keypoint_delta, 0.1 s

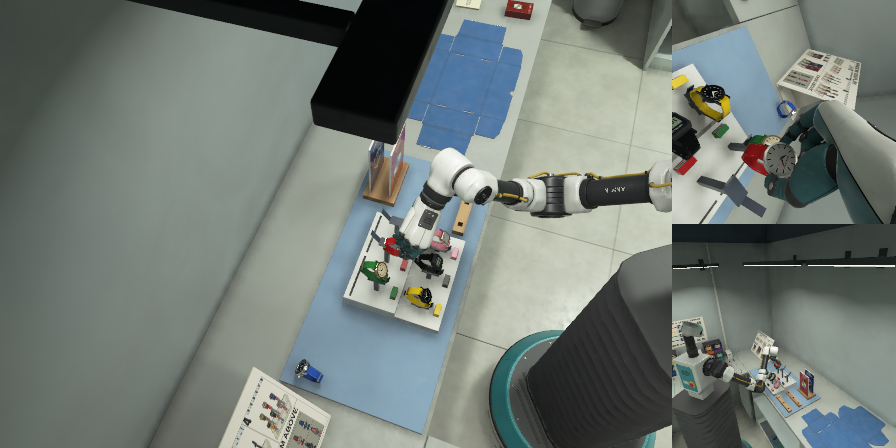R 82 1153 595, -45 88 14, -20 5 -98, 23, tips 15 20 124, 15 72 125, 6 45 63, -10 42 56, -22 42 51. Base. Camera 1397, -6 87 49, 100 7 0

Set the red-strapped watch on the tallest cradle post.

R486511528490492497489489529t501514497i501486497m500500501r500500500l501500500
